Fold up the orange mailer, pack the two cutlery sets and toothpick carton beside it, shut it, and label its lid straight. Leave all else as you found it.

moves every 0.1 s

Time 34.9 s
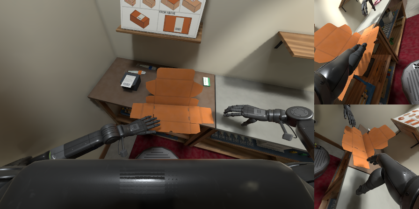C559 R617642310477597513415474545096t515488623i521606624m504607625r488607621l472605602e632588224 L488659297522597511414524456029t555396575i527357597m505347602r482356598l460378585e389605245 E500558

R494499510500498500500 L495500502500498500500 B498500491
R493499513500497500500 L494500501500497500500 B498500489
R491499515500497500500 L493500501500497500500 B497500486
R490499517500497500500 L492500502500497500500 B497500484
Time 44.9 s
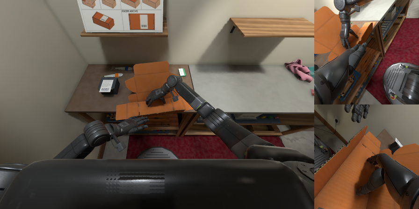C559 R505660347497600501402497482096t515487622i521605625m505607625r488607621l472604602e573609292 L477643287519596480442494419029t555396575i527357597m505347602r483359602l460377585e396611227 E500558

Rm501497502 L483492492482497495500r500496495
L482492493482497495500
Rt501502501 L482492494482497495500
L482492495481496495500
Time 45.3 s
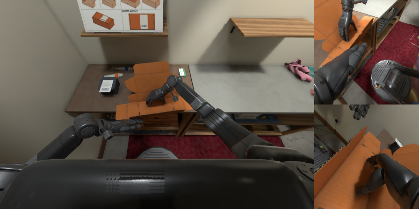C559 R505660347497600501402497482096t515487622i521605625m504607625r488607621l472604602e573609292 L469640283527586457445477420029t555396575i527357597m505347602r483358601l460377585e388603230 E500558

Rt501503501 L483493496481496495500
L482493497482497495500
Rt501503501 L482493497482497495500
Rt501503501 L481493498482497495500r500501500
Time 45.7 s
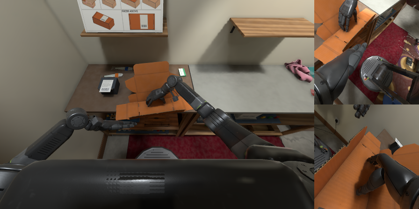C559 R505660347497600501402497482096t515488623i521605625m504607625r488607621l472604602e573609292 L462636281535571438447461425029t555396575i527357597m505347602r483358601l460377585e384598231 E500558

Rt501504501m501496502 L481494498482496495500r500497496
L481495499482496495500
L481495499482497495500
Rt501504501m501496501 L485495500486498496500
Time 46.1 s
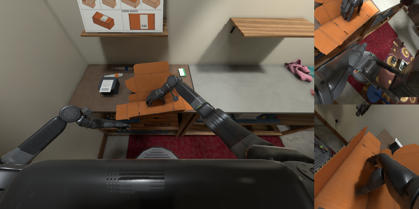C559 R505660347497600501402497482096t515489623i521605625m504607625r488607621l472604602e573609292 L454633279543550425447447434029t555396575i527357597m505347602r483358602l460377585e381594232 E500558

L493497501493499498500r499497496
hold
Rt501505501 L501500501499500500500
Rm500496502
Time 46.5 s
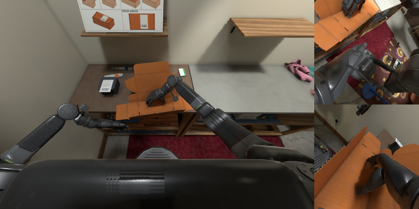C559 R505660347497600501402497482096t515489623i521605625m504607625r488607621l472604602e573609292 L452632279545544422446444437029t555396575i527357597m505347602r483358601l460377585e381594233 E500558

Rt502505501
Rt502503501
Rt501502500
L502500501
Rt501502500
Rm501495502
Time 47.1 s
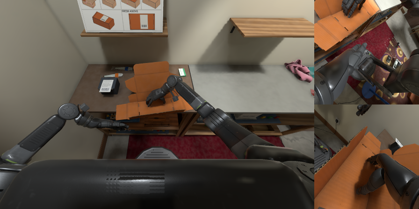C559 R505660347497600501402497482096t516490623i521605625m504606625r488607621l472604602e573609292 L453632279545544422446443437029t555396575i527357597m505347602r482358601l460377585e381594233 E500558

Rt501503501
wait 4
Rt501502500
hold
Rt500503500
Rt500502500
hold
hold
Rm501495501
R503507497
R503501494498500496500
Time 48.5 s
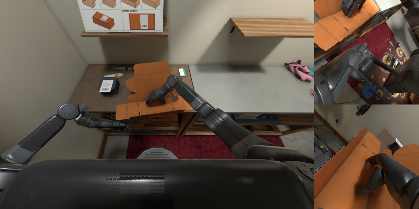C559 R505660347498600500402498482096t516491622i521605625m503606625r488607621l472604602e573609292 L453632279545544422446443437029t555396575i527357597m505347602r482358601l460377585e381594233 E500558

R503494488496501496500
R503493478493503497500t499498501
R502495469491504498500t499497500m501500500
R501498465490506498500m500504499
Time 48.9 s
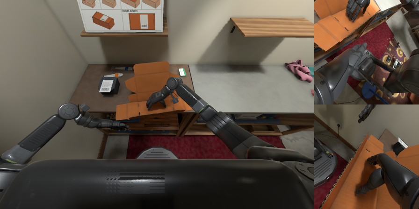C559 R506658336501600490401500487096t515489623i521605625m505603626r488607621l472604602e576611289 L453632279545544422446443437029t555396575i527357597m505347602r482358601l460377585e381594233 E500558

R500500466490508498500t500498500m499504499
R498500472494512499500
R497500481498514500500
R500499501503509501500
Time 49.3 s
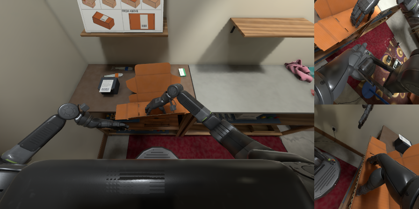C559 R504658327500599484400500503096t515487623i521605625m504606625r488607621l472604602e581616281 L453632279545544422446443437029t555396575i527357597m505347602r482358601l460377585e381594233 E500558

R503499521507501500500
R505499532509496500500
R505500532509496500500
R505502527508497500500
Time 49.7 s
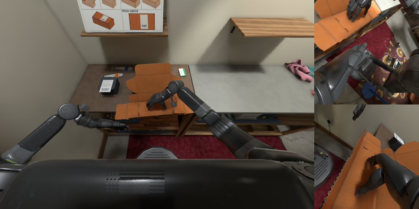C559 R506658339500600496400500500096t515487623i521605625m504606625r488607621l472604602e580614285 L453632279545544422446443437029t555396575i527357597m505347602r482358601l460377585e381594233 E500558

R504504521506497500500
R502508511
R501511504502499500500
R502510500
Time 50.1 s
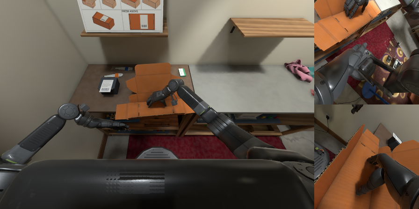C559 R506660344499600501400499497096t515487623i521605625m506605624r488607621l472604602e578612288 L453632279545544422446443437029t555396575i527357597m505347602r482358601l460377585e381594233 E500558

Rm498502501
hold
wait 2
Rm497502502
Rm497503502
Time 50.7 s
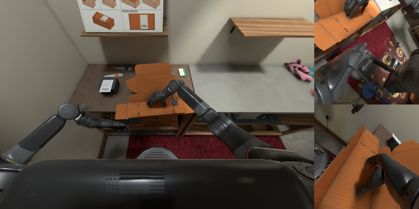C559 R506660344498600501400498497096t515487623i521605625m505605625r488607621l472604602e578613287 L453632279545544422446443437029t555396575i527357597m505347602r482358601l460377585e381594234 E500558

Rt500501500
Rm497503501
hold
Rm496503500
hold
Rm496504501
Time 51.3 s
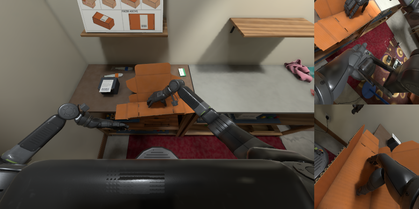C559 R506660344497600501400497497096t515488623i521605625m505606625r488607621l472604602e578613287 L453632279545544422446443437029t555396575i527357597m505347602r482358601l460377585e381594234 E500558

Rm496504501 L498505512498501501500
Rt501501500 L492514531495502503500
L496518540494502503500
Rt501501500 L509516530496501502500
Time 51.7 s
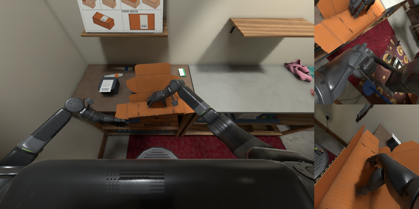C559 R506660344497600501400497497096t515488623i521605625m504606626r488607621l472604602e578613287 L451637289542541419447439442029t555396575i527357597m505347602r482358601l460377585e385600244 E500558

Rt501502500m496504500 L516512520
Rt501504500 L512507517500500501500
Rt501504501 L505502521
Rm497501500 L500499524
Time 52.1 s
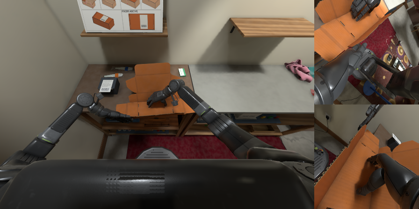C559 R506660344498600501400498497096t515490622i521605625m503608625r488607621l472604602e578613287 L455640297541540418447437443029t555396575i526357597m505347602r482358601l460377585e390605251 E500558

L499496526
L502494526
Rm498500501 L508493524
L514494522i501499498m500499498
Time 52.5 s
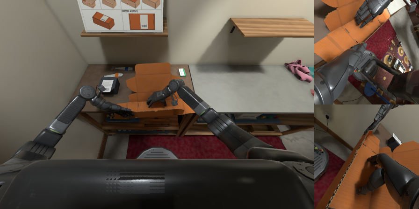C559 R507660344498600501400498497096t516490623i521605625m501609624r488607621l472604602e578613287 L456639306541540418447437443028t555396575i525359599m504348604r482358601l460377585e395606260 E500558

Rm500498502 L519495518i502497497m501499498
Rm501498502 L525496515
Rm504498502 L527498509i504494494m503494493
Rm506498502 L528500503i504496495m505492492
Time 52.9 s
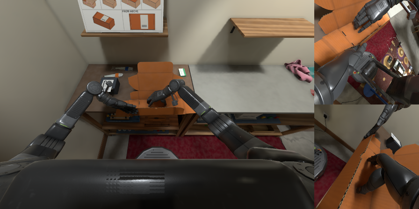C559 R507659345497600502400497498096t516492623i521605625m498608625r486606622l472604602e579613287 L464637310541539418448436444024t555396575i525360601m501354609r482358601l460377585e400608266 E500558

L526502495i503496495m505491491
Rm507497502 L524504489i502497496
Rt500501501m507496502 L517504490i500497496m506491490
Rm505495502 L509502495i499500500m505493491
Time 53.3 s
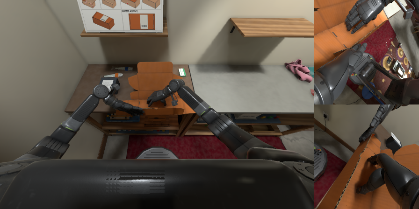C559 R506660345498600502400498499096t516492623i521605625m501609625r487607622l472604602e578613287 L472639306541540418448436443030t555396575i529355595m505348603r482358601l460377585e402611264 E500558

Rt500501500m506495502 Lm503494491
Rt500500499m506494501 Li499502502
hold
Rm506493502 Lm500496495
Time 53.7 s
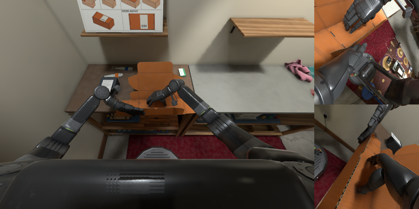C559 R506660345498600502400498499096t516491623i521605625m503609625r488607622l472604602e578613287 L473639305541540418448437443030t555396575i527357597m507345599r482358601l460377585e402611263 E500558

Lm499497497
Rm505492502 Lm499498498
Lm499498498
Rm504491502
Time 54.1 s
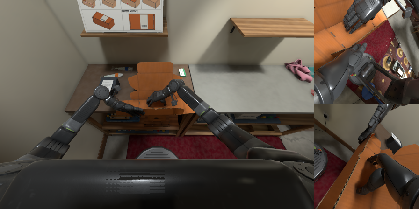C559 R506660344498600502400498499096t515491623i521605625m505608625r488607622l472604602e578613287 L473639305541540418447437443031t555396575i527357597m506344599r482358601l460377585e402611263 E500558

Lm499497496
Rm503491502
Lm499498497
hold
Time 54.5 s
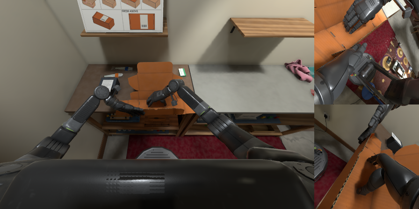C559 R506660344498600502400498498096t515491623i521605625m505608625r488607622l472604602e578613287 L473639305541539418447437443030t555396575i527357597m504344600r482358601l460377585e402611263 E500558

Rm502490503 L493497508
L478494518
R503509496498499497500 L464493523500499502500m499498496
Rt500499501m502491502 L458493520499496506500m499498496
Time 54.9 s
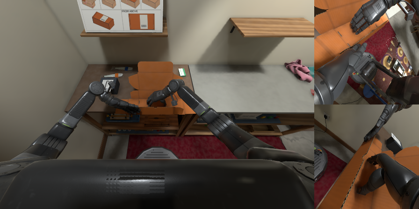C559 R506660344497600502400497498096t515491623i521605625m505606626r488607622l472604602e578613287 L465637310540539417447436444029t555396575i527357597m506348604r482358601l460377585e400609266 E500558

Rt500498501m501492502 L457494519499494510500m498497495
Rt500498500 L461494521498493513500m498496495
L470497531498491511500m497495494
Rt501498499m501495501 L482501544499490507500
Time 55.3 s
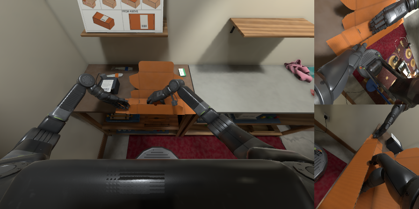C559 R506659345497600502400497498096t515489623i521605625m504604626r488607621l472604602e578613287 L450636321543542420464427442026t555396575i527357597m506353607r482358601l460377585e396602271 E500558

Rm501496501 L492504553501490503500m496490490
L500505554501490501500m499497498
Rt500499500m501498501 L509505543501492501500m501502503
L521504525
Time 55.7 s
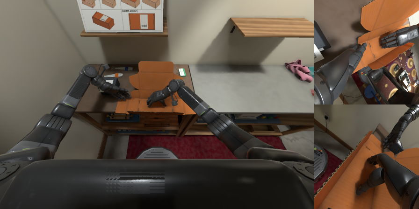C559 R506660344497600501400497498096t516488623i521605625m505603625r488607621l472604602e578613286 L451638340551543426472427438030t555396575i527357597m504345601r482358601l460377585e404600283 E500558

Rm500499502 L525503506m501502502
L522502492500499500500
Rm500499502 L513500483
Rt499499500m499500502 L506498478
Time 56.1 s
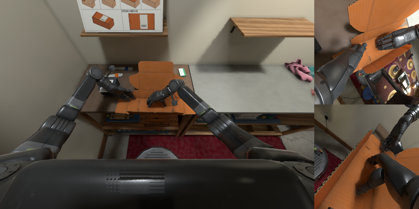C559 R506660344497600501400497498096t515488623i521605625m505604626r488607621l472604602e578613286 L458638337552544427472427437029t555396575i527357597m504347602r482358601l460377585e407603283 E500558

Rm499500501 L502498481
L501498489
Rm500501501
hold
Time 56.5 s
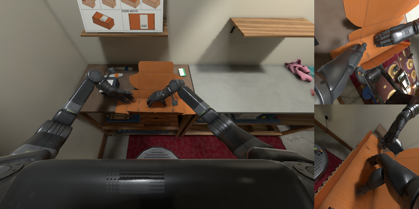C559 R506660344497600501400497498096t515488623i521605625m504604626r488607621l472604602e578613287 L459638333552544427473427437029t555396575i527357597m504347602r482358601l460377585e404604278 E500558

Rm500502501
hold
hold
Rm499502501 L504496492
Rt500498500m499503501 L509492483
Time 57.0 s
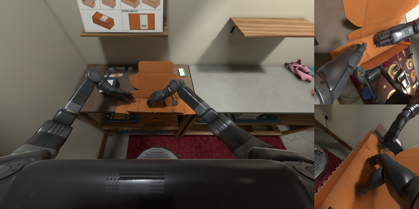C559 R506660344497600501400497497096t515488623i521605625m504605626r488607621l472604602e578613286 L459637332552544427472427437029t555396575i527357597m504347602r482358601l460377585e404604278 E500558

Rm499503500 L514491481
L518492484
Rm500503501 L522494490
Rm500503501 L525496496
